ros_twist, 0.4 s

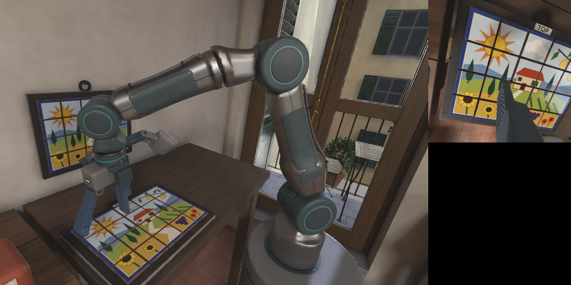R 427 316 961, -1 -13 -99, -5 -99 13, 90. Base. Camera 27 610 1332, 44 -83 -35, -86 -50 10

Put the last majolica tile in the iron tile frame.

twist: {linear: {x: -0.122, y: -0.102, z: 0.151}, angular: {x: 0.14, y: -0.01, z: 0.00}}
gripper: {position: 0.090}
cmd_vel: {linear: {x: 0.000, y: 0.000}, angular: {z: 0.000}}
